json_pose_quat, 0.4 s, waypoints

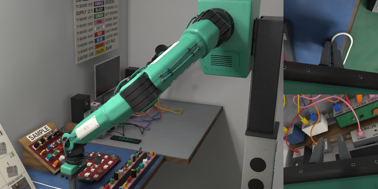R 568 -434 195, 48 -13 -87, 25 97 0, 27. L 506 512 13, 9 -1 -100, 2 100 0, 3. Base. Camera -227 1705 803, 34 -89 -29, -93 -36 1
{"right": {"position": [0.568, -0.434, 0.195], "rotation": [0.254, 0.121, 0.959, -0.034], "gripper": 0.027}, "left": {"position": [0.506, 0.512, 0.013], "rotation": [0.043, 0.012, 0.999, -0.003], "gripper": 0.003}, "base": [0.000, 0.000, 0.000]}

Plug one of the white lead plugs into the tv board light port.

{"left": {"position": [0.510, 0.511, 0.042], "rotation": [0.045, 0.006, 0.999, -0.002], "gripper": 0.000}}
